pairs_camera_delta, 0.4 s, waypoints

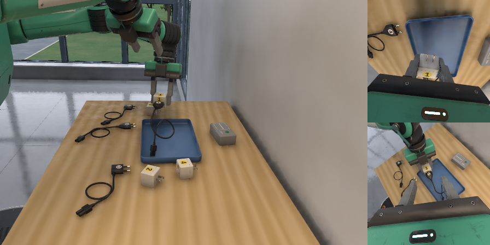R -93 -189 758, 22 42 88, 92 22 -33, 56. L -73 -70 948, -9 98 15, 99 11 -13, 39. Camera 440, 4 -91 -41

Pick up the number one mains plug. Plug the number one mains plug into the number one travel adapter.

L: position x=-6 y=+66 z=+36 rotation rx=+0.0 ry=-0.5 rz=-0.1 grip=-39
